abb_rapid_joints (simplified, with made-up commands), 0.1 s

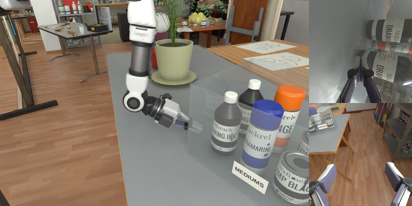R joints 122 44 104 87 -46 15, 597 -332 1005, 64 66 -38, 70 -71 -5, 96. L joints 98 27 107 -4 72 81, 574 460 849, 83 31 -47, 47 9 88, 0. Torso joints 740. Camera 713 -59 1237, -43 76 -49, 88 47 -4
T_ROB_R: MoveAbsJ [122.3,43.6,104.1,86.8,-45.7,14.9], v10, fine, tool0;
T_ROB_R: g_MoveTo 96.0;
T_ROB_L: MoveAbsJ [97.6,27.3,107.0,-4.1,72.0,80.7], v10, fine, tool0;
T_ROB_L: g_MoveTo 0.0;
Set_torso [739.9];

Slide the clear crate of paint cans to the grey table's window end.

T_ROB_L: MoveAbsJ [97.8,27.4,106.6,-4.3,71.9,80.6], v50, fine, tool0;
